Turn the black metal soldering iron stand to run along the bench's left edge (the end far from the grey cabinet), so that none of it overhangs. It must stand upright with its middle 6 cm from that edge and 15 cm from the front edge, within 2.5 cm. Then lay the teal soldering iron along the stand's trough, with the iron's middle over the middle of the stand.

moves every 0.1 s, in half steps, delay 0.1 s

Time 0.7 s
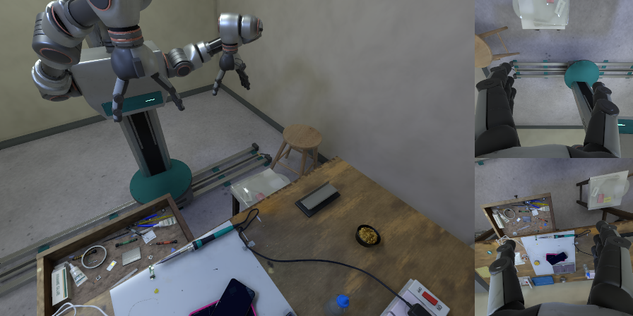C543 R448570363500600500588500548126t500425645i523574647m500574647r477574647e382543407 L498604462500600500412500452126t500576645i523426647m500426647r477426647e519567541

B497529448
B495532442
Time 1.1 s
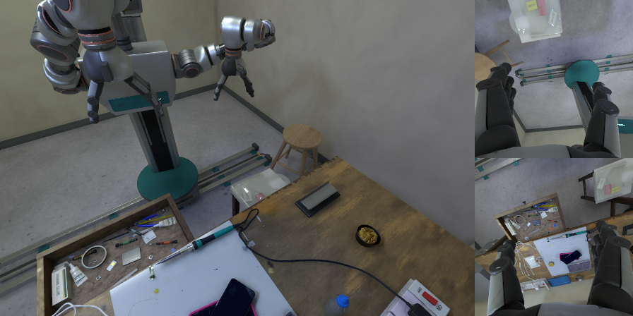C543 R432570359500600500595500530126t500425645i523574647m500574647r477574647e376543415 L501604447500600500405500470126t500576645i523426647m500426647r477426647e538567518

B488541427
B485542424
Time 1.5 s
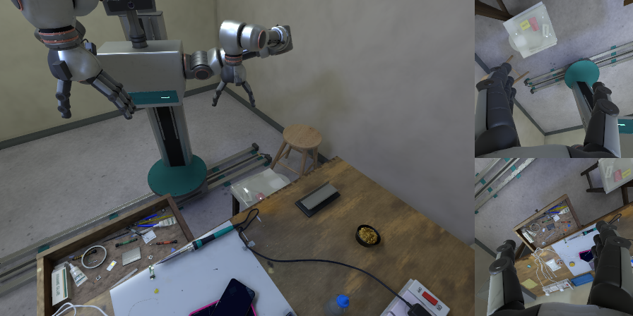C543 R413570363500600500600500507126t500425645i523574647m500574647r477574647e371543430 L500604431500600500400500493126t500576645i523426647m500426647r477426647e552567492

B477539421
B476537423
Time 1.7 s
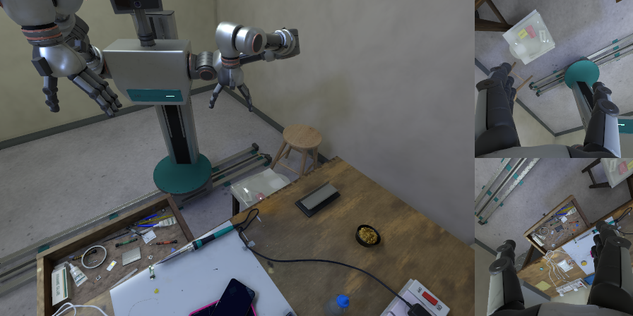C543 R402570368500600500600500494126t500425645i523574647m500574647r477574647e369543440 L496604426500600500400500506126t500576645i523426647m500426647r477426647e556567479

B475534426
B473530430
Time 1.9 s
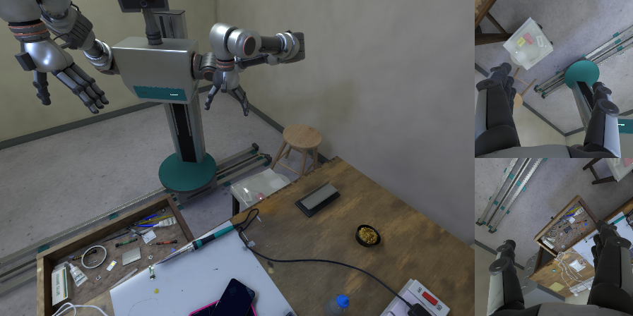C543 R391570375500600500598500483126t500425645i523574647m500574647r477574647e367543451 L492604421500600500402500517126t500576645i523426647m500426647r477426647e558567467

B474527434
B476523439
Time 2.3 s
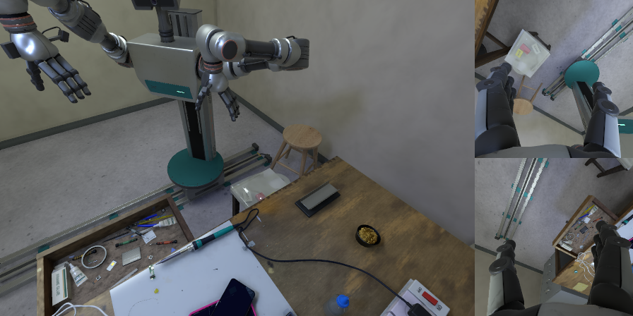C543 R375570391500600500593500464126t500425645i523574647m500574647r477574647e366543470 L483604417500600500407500536126t500576645i523426647m500426647r477426647e556567450

B483511461
B487509469
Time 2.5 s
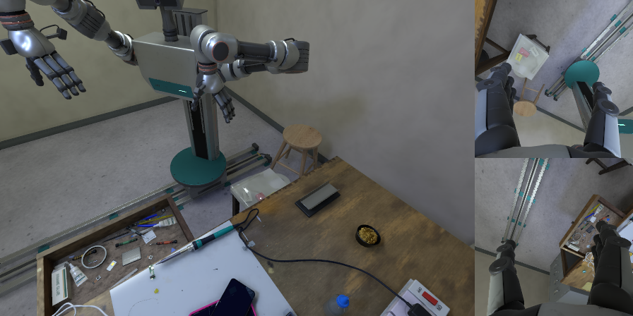C543 R370570397500600500591500458126t500425645i523574647m500574647r477574647e365543477 L479604416500600500409500542126t500576645i523426647m500426647r477426647e554567444

B491506478
B494503488
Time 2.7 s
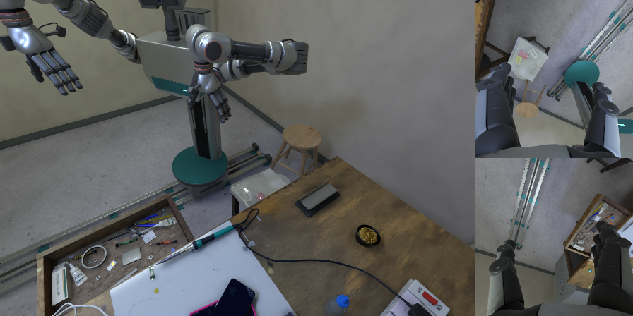C543 R366569401500600500589500455126t500425645i523574647m500574647r477574647e365543481 L476604416500600500411500545126t500576645i523426647m500426647r477426647e553567441

hold
hold
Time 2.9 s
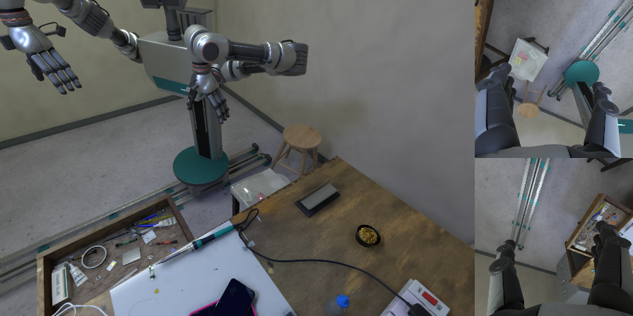C543 R366570402500600500589500454126t500425645i523574647m500574647r477574647e365543481 L476604416500600500411500546126t500576645i523426647m500426647r477426647e552567441

hold
hold
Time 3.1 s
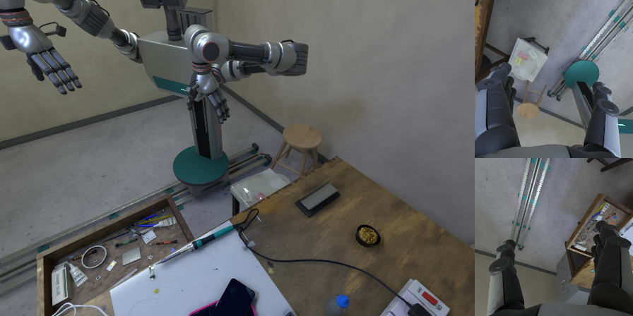C543 R366570402500600500589500454126t500425645i523574647m500574647r477574647e365543481 L476604416500600500411500546126t500576645i523426647m500426647r477426647e553567441

hold
hold
L520506491500490502500t500496500i500504500m500504500r500504500
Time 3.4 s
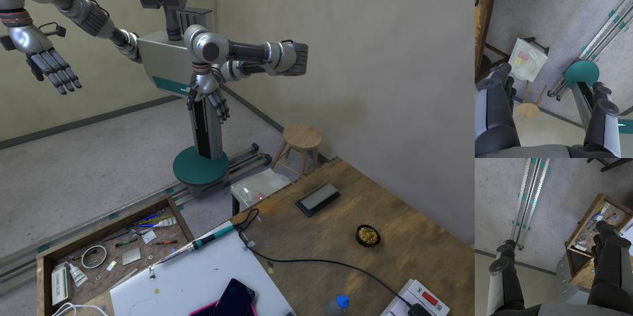C543 R366570402500600500589500454126t500425645i523574647m500574647r477574647e365543481 L476604416500600500411500546126t500576645i523426647m500426647r477426647e553567441

L543514482502476502500t500490500i500510500m500510500r500510500e526552507
L565522473504464504500t500488500i500512500m500512500r500512500e530576509
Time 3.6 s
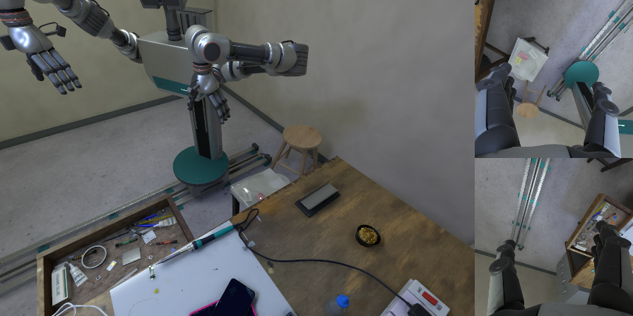C543 R366570402500600500589500454126t500425645i523574647m500574647r477574647e365543481 L479605415499600500409499540126t500573645i523429647m500429647r477429647e555573442

L581526467504454504500t500490500i500511500m500511500r500511500e537588518
L589528462504446504500t500492500i500511500m500511500r500511500
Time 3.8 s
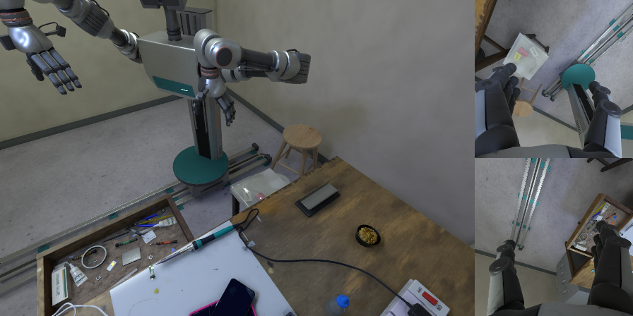C543 R366570402500600500589500454126t500425645i523574647m500574647r477574647e365543481 L485607413498600501405497530114t500567645i523435647m500435647r477435647e557578443

L589528464504444504500t500493500i500509500m500509500r500509500
L565520473504458504500t500494500i500504500m500504500r500504500
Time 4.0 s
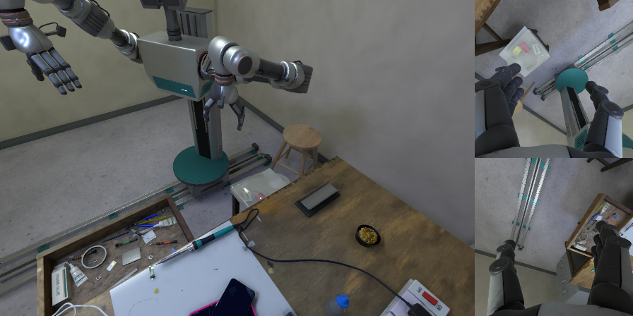C543 R366570402500600500589500454126t500425645i523574647m500574647r477574647e365544481 L497611407494600503400494504100t500561646i523443647m500443647r477443647e563591448

L539512482502472502500t500494500i500503500m500503500r500503500
L527508487500480500500t500501500
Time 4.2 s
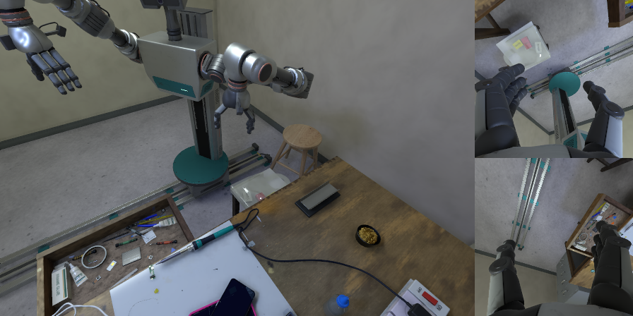C543 R366570402500600500589500454126t500425645i523574647m500574647r477574647e366544481 L503613405492600504401492490094t500558646i523446647m500446647r477446647e565594450

L526508489500482500500t500493501i500508500m500508500r500508500
Re500498500 L530508489502480500500t500499499i500501500m500501500r500501500e509506514
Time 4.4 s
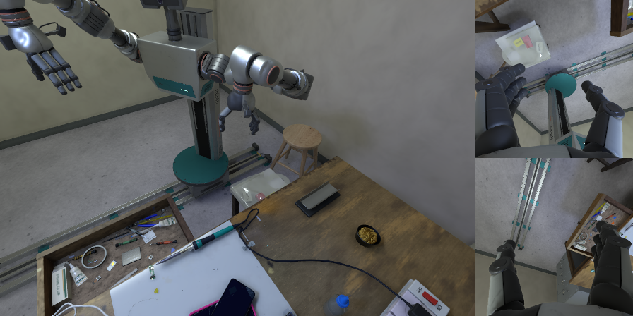C543 R366570402500600500589500454126t500425645i523574647m500574647r477574647e365544481 L506614404491600503402492483092t500557646i523447647m500447647r477447647e565596451

L530508489502480500500t500494500i500502500m500502500r500502500
L547516480504466502500t500499499i500497500m500497500r500497500
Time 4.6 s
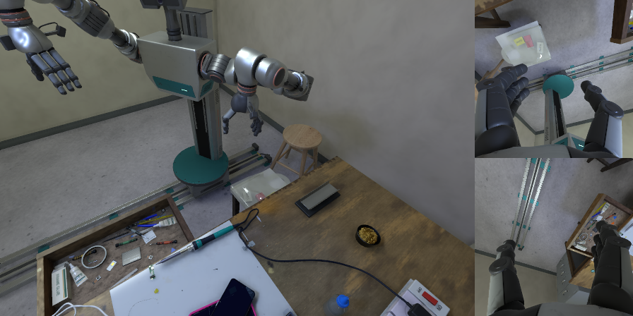C543 R366570402500600500589500454126t500425645i523574647m500574647r477574647e365543481 L509614402491600503403492476086t500554646i523450647m500450647r477450647e566596452

L569522471504450506500
L581526467504440506500
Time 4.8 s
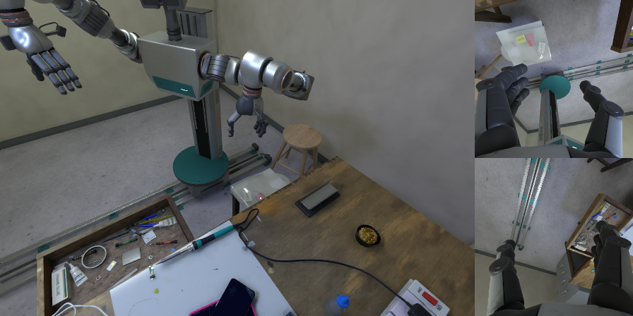C543 R366570402500600500589500454126t500425645i523574647m500574647r477574647e365543481 L513616401490599504406492466086t500553646i523450647m500450647r477450647e567598454

L585526466504438506500
L583526469504440506500
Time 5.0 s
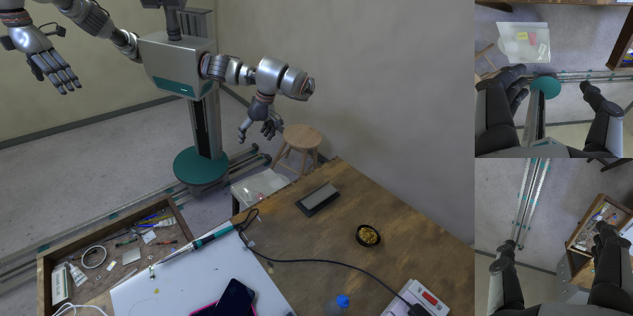C543 R366570402500600500589500454126t500425645i523574647m500574647r477574647e365543481 L525619396485599503421490440087t500553645i523448647m500448647r477448647e570601459

L581526467504440504500
L581526467504438504500
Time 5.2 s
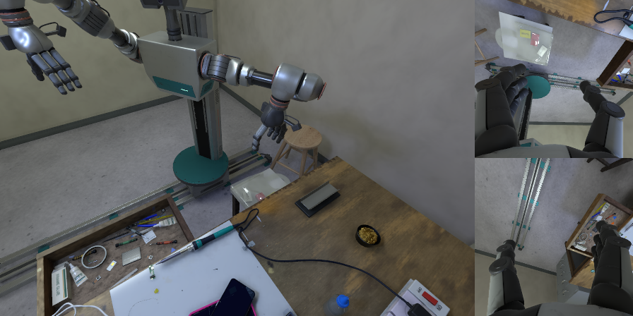C543 R366570402500600500589500454126t500425645i523574647m500574647r477574647e365543481 L534622392482598501437489423087t500553645i523448647m500448647r477448647e571603461

L581526467504438506500
L583528467506438504500
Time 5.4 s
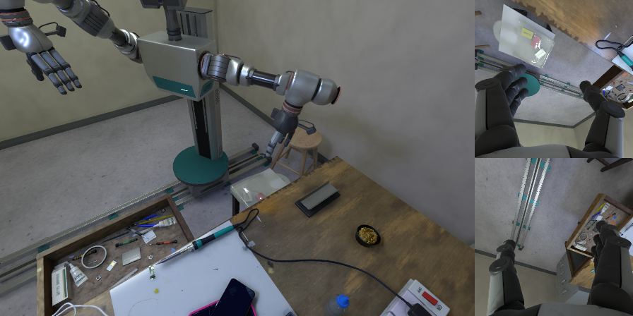C543 R366570402500600500589500454126t500425645i523574647m500574647r477574647e365543481 L543625389480598499458490410088t500553645i523448647m500448647r477448647e571603463

L585526464506438504500
L585526462504440504500
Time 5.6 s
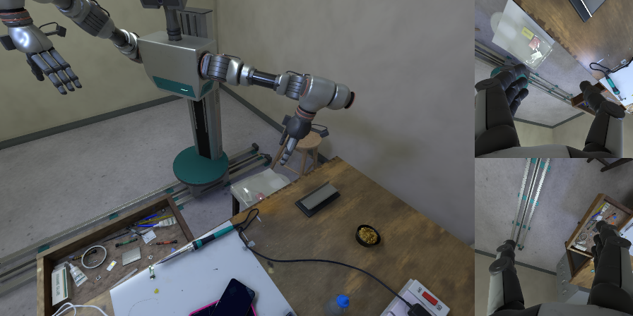C543 R366570402500600500589500454126t500425645i523574647m500574647r477574647e365543481 L550627386479598497474492404088t500553645i523448647m500448647r477448647e571603463

L587528462504440504500
L587528464504442504500e493496484
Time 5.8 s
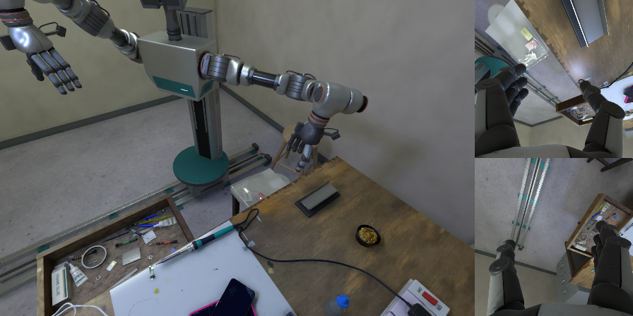C543 R366570402500600500589500454126t500425645i523574647m500574647r477574647e365543481 L560630382478597494498494400088t500554645i523448647m500448647r477448647e571603463

L585528464502444504500e491498478
L575524467502452502500
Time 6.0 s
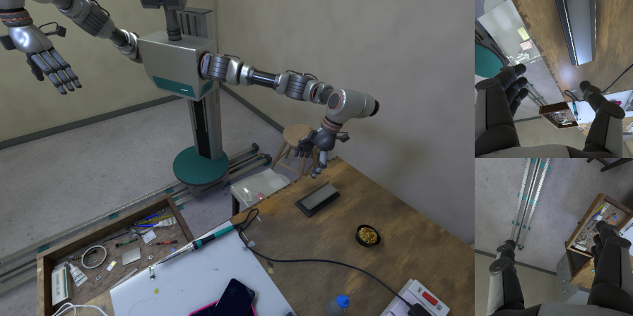C543 R366570402500600500589500454126t500425645i523574647m500574647r477574647e366544481 L572634377477597491526497403088t500554645i523448647m500448647r477448647e570602460

L565520471502460502500
L555516476502468502500
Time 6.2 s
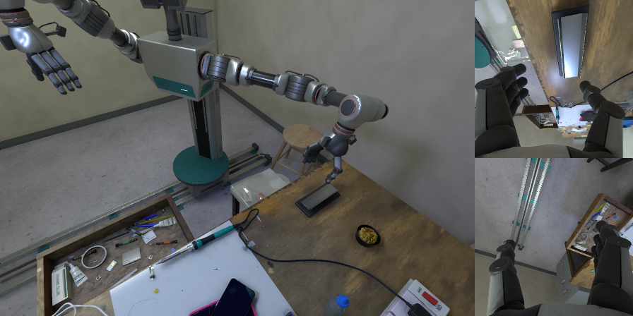C543 R366570402500600500589500454126t500425645i523574647m500574647r477574647e366543481 L578636374477597489539498408088t500554645i523448647m500448647r477448647e569601458

L543514478502476500500
L525508485500484498500
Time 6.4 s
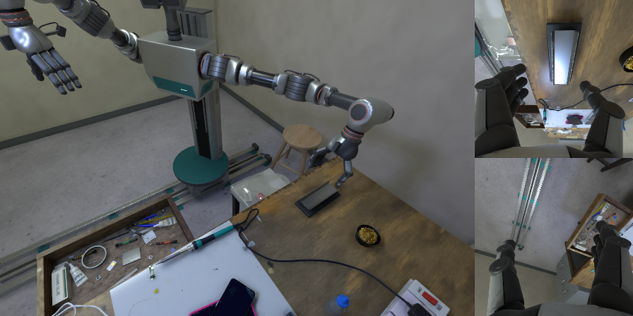C543 R366570402500600500589500454126t500425645i523574647m500574647r477574647e366543481 L585638372477596487550500414088t500554645i523448647m500448647r477448647e568599455

L510502494
hold
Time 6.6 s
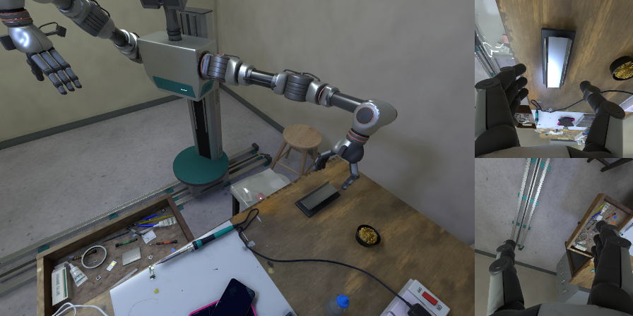C543 R366570402500600500589500454126t500425645i523574647m500574647r477574647e366543481 L588639370478597486556501417088t500554645i523448647m500448647r477448647e566597453

hold
hold
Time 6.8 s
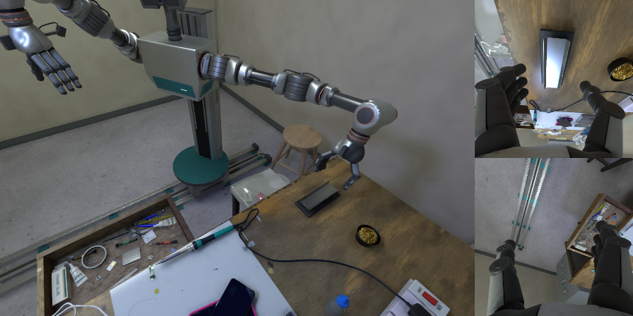C543 R366570402500600500589500454126t500425645i523574647m500574647r477574647e366543481 L588639370479597485556500417088t500554645i523448647m500448647r477448647e567598453

hold
hold
L490516492t500495500i500503500m500503500r500503500
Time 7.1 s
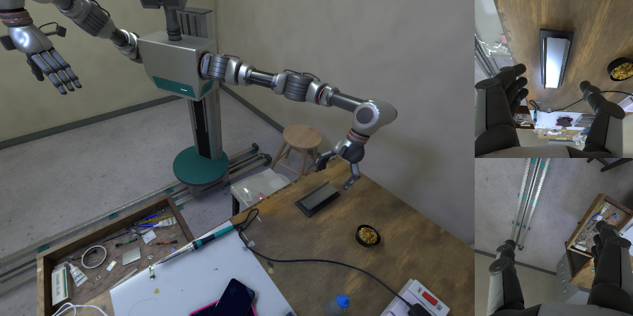C543 R366570402500600500589500454126t500425645i523574647m500574647r477574647e366543481 L588639370479597485556500417088t500554645i523448647m500448647r477448647e567598453

L479534485500502500500t500494500i500509500m500509500r500509500
L475546483i500509500m500509500r500509500
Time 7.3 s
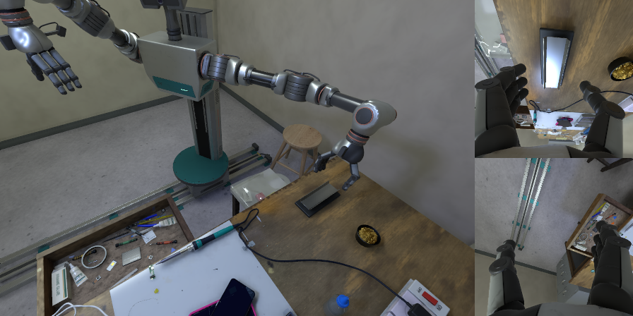C543 R366570402500600500589500454126t500425645i523574647m500574647r477574647e366543481 L587642369479597485556500417085t500552645i523449647m500449647r477449647e566598452

L475554483500502502500i500504500m500504500r500504500
L481552487i500503500m500503500r500503500
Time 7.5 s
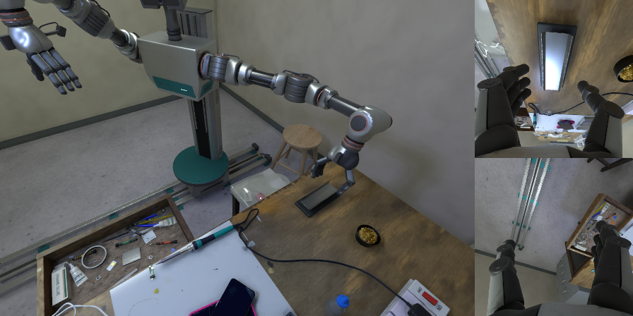C543 R366570402500600500589500454126t500425645i523574647m500574647r477574647e366543481 L585646367479597486556500417077t500549645i523454647m500454647r477454647e566598452

L488546493
L492538494t500497500
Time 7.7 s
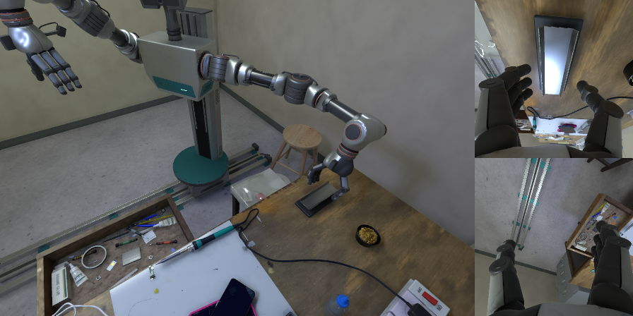C543 R366570402500600500589500454126t500425645i523574647m500574647r477574647e366543481 L582652366478597486555500416075t500548645i523456647m500456647r477456647e566599451

L494528496t500496500
L496514498t500496500i500503500m500503500r500503500
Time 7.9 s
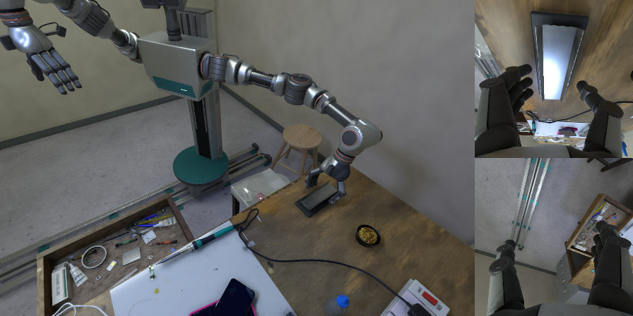C543 R366570402500600500589500454126t500425645i523574647m500574647r477574647e366543481 L581657365478597486555501417072t500547645i523457647m500457647r477457647e566599451

Lt500499500i500501500m500501500r500501500
Lt500497500i500502500m500502500r500502500
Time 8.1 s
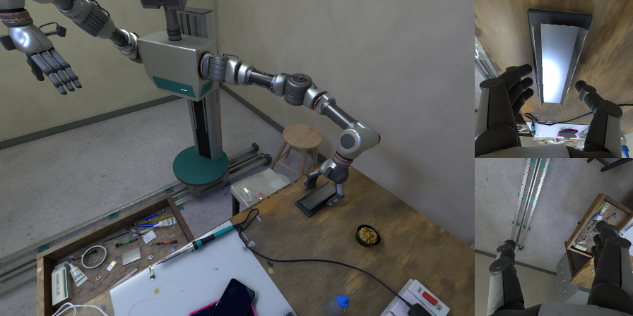C543 R366570402500600500589500454126t500425645i523574647m500574647r477574647e366543481 L581658365478597486555500417070t500545645i523458647m500458647r477457647e566599451

Lt500499500i500499500m500499500r500499500
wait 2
L500504500t500495500i500505500m500505500r500505500
